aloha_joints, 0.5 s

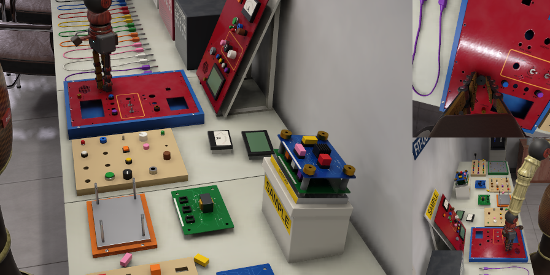R joints -47 44 23 99 0 12 12, 385 379 877, 0 0 -100, 57 -82 0, 22. Torso joints 414. Base. Camera 736 -1279 1744, -2 84 -54, 100 3 1
[-0.817, 0.773, 0.410, 1.733, 0.001, 0.214, 0.205, 0.16, 0.414, 0.000, 0.000, 0.000]

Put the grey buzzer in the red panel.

[-0.819, 0.821, 0.414, 1.694, -0.012, 0.207, 0.221, 0.00, 0.413, 0.000, 0.000, 0.000]
